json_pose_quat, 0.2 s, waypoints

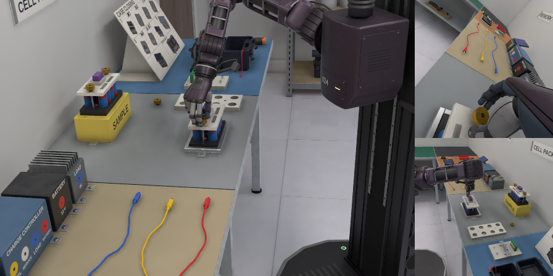R 427 -170 879, -1 0 -100, 75 66 -1, 34, tips 13 16 104, 20 62 106, 5 62 105, -8 34 55, -18 33 50. Base. Camera 867 1188 1562, -28 -84 -46, -94 34 -5
{"arm": {"position": [0.427, -0.170, 0.879], "rotation": [0.005, -0.410, -0.912, 0.002], "gripper": 0.034, "thumb": [0.013, 0.016, 0.104], "index": [0.020, 0.062, 0.106], "middle": [0.005, 0.062, 0.105], "ring": [-0.008, 0.034, 0.055], "little": [-0.018, 0.033, 0.050]}, "base": [0.000, 0.000, 0.000]}

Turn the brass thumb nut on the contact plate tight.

{"arm": {"position": [0.428, -0.171, 0.879], "rotation": [0.001, -0.119, -0.993, 0.002], "thumb": [0.012, 0.016, 0.104], "middle": [0.005, 0.063, 0.106], "ring": [-0.008, 0.034, 0.056], "little": [-0.018, 0.033, 0.049]}}
